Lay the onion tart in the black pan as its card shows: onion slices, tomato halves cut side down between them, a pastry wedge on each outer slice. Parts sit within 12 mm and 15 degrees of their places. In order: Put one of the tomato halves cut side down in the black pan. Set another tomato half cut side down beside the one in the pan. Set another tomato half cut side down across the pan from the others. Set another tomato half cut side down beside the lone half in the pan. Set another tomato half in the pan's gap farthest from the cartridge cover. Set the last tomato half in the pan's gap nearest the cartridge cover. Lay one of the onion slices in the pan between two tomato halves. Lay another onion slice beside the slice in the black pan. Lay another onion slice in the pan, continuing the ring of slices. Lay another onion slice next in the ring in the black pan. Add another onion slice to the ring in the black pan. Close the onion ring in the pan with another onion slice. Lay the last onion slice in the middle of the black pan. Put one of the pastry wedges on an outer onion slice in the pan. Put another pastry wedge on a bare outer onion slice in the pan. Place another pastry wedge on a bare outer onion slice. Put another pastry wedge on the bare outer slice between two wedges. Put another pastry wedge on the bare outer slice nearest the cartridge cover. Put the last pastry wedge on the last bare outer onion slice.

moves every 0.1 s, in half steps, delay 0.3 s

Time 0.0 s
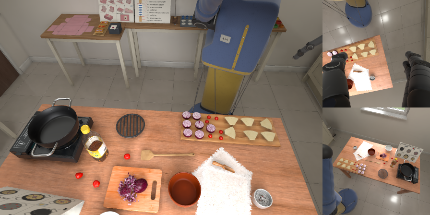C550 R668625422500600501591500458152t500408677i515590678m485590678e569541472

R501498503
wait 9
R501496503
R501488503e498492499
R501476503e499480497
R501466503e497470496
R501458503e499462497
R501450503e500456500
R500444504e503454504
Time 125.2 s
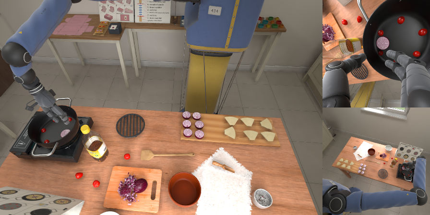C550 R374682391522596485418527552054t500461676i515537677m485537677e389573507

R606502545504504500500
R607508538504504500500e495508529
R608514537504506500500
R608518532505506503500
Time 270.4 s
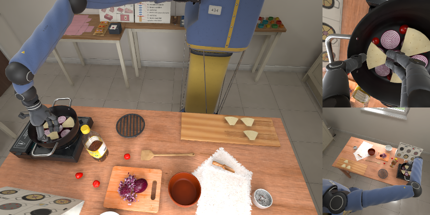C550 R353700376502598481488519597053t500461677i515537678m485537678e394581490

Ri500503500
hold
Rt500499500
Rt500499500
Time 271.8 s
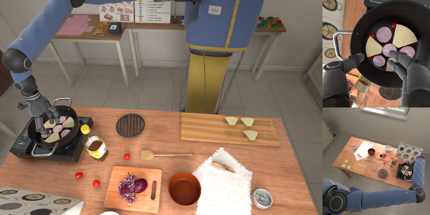C550 R359687384502598481494519598065t500456677i515543678m485543678e389577506

R605482537504524493500
R605484537504526493500
R604488535504528493500
R609490530504530493500
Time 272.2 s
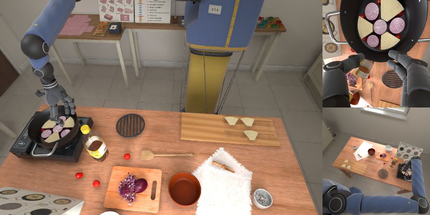C550 R380682393501598482511518598065t500456677i515543678m485543678e387577517

R610496524504532493500e500496500
R611500518504532493500
R611504513504532493500
R611506511504534493500
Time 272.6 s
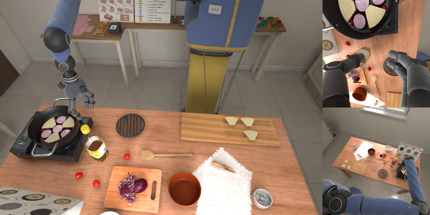C550 R402679400501599483532516593065t500456677i515543678m485543678e386578521

R613510510504536493500
R612510507504536493500e508496452
R612512505504536493500e509490450
R613512503502536492500
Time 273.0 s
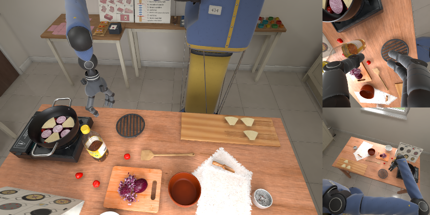C550 R425681403501599485556512582065t500456677i515543678m485543678e387577515

R610512504502538492500
R611512502504538493500
R609516501503538495500e521498425
R610516499503540495500e526498420
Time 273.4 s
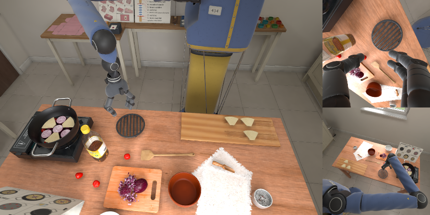C550 R448684404501599487577508564065t500456677i515543678m485543678e390576502

R610516499503540495500e532500417
R610516499503540495500e534506418
R608514498503540495500e540508415
R610516499503540495500e543510414
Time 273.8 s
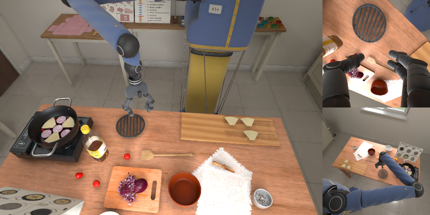C550 R472688405501599489592504538065t500456677i515543678m485543678e397575482

R608518498503540495500e551506412
R609516496503540495500e559484409
R608518495502540496500e566484409
R609518496502540496500e569502412
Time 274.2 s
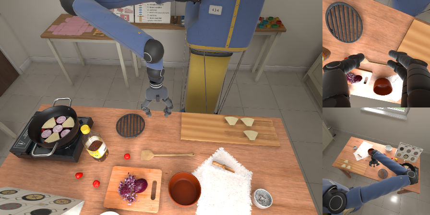C550 R495692404501600491600500509065t500456677i515543678m485543678e408575461

R608518495502538496500e567518420
R609518496502540496500e574522420
R608518495502540496500e576524425
R609520496502538496500e581528428
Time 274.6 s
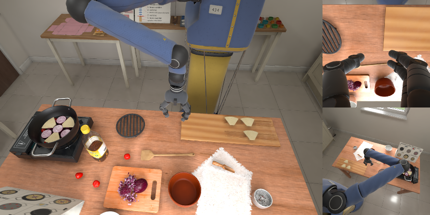C550 R518697403500600493598498478065t500456677i515543678m485543678e425574441

R609522496502538496500e589508430
R609518494502538496500e596490434
R609518494501536498500e596502439
R606520494501534498500e591524447
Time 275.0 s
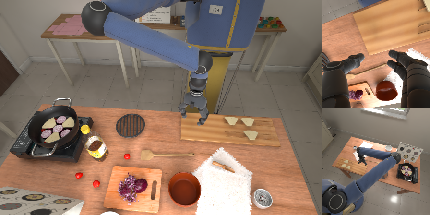C550 R541702402500600495587498451065t500456677i515543678m485543678e446577423

R606520494502534496500e587534454
R606522494502534496500e584538460
R605518492499532497500e587536463
R606522494500530500500e594540465
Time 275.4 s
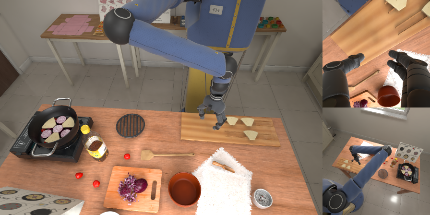C550 R564707401500600497570498429065t500456677i515543678m485543678e468580410

R606522494500530500500e597536469
R608524495501528498500e596538475
R608518491499528497500e593536480
R605520492499526497500e593538485
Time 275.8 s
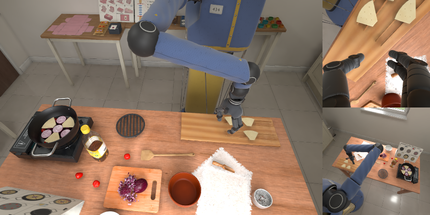C550 R587712399500600499551499414065t500456677i515543678m485543678e490588402

R599524495500524500500e591538488
R583516495500522500500e575528493
R561512497498520499500
R540506497499520497500
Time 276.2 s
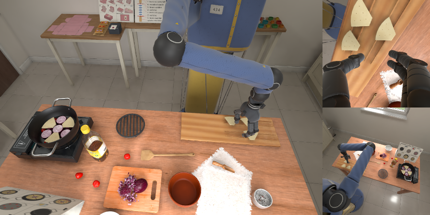C550 R610717398500600500532500405065t500456677i515543678m485543678e512595399

R525504500501514498500
hold
hold
hold
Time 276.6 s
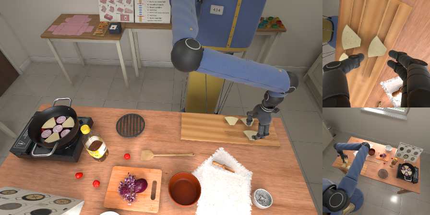C550 R622720397500600501516501401065t500456677i515543678m485543678e520599399

hold
hold
R504498502
hold
